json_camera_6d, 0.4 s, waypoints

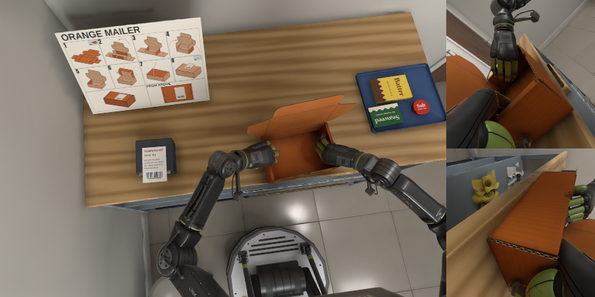R 357 -19 1037, -3 -59 80, -99 16 7, 3, tips 18 41 123, 21 59 124, 5 59 124, -13 59 121, -27 60 109. L 141 38 1021, 21 2 98, -95 24 19, 11, tips 15 -38 122, 21 -63 124, 4 -64 124, -12 -64 121, -28 -65 109. Base. Camera 1026, 1 -24 -97
{"right": {"position": [0.357, -0.019, 1.037], "rotation": [0.169, 0.790, 0.589, -0.985, 0.156, 0.074], "gripper": 0.003, "thumb": [0.018, 0.041, 0.123], "index": [0.021, 0.059, 0.124], "middle": [0.005, 0.059, 0.124], "ring": [-0.013, 0.059, 0.121], "little": [-0.027, 0.060, 0.109]}, "left": {"position": [0.141, 0.038, 1.021], "rotation": [0.230, 0.971, -0.072, -0.951, 0.240, 0.194], "gripper": 0.011, "thumb": [0.015, -0.038, 0.122], "index": [0.021, -0.063, 0.124], "middle": [0.004, -0.064, 0.124], "ring": [-0.012, -0.064, 0.121], "little": [-0.028, -0.065, 0.109]}, "base": [0.000, 0.000, 0.000]}

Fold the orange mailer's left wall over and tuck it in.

{"right": {"position": [0.358, -0.017, 1.048], "rotation": [0.172, 0.779, 0.603, -0.985, 0.153, 0.083], "gripper": 0.000, "thumb": [0.020, 0.074, 0.103], "index": [0.020, 0.040, 0.116], "middle": [0.005, 0.051, 0.120], "ring": [-0.012, 0.057, 0.120], "little": [-0.027, 0.061, 0.109]}, "left": {"position": [0.141, 0.038, 1.021], "rotation": [0.231, 0.970, -0.075, -0.949, 0.242, 0.202], "gripper": 0.000, "thumb": [0.018, -0.060, 0.113], "index": [0.020, -0.048, 0.120], "middle": [0.004, -0.055, 0.122], "ring": [-0.012, -0.058, 0.120], "little": [-0.027, -0.063, 0.109]}, "base": [0.000, 0.000, 0.000]}
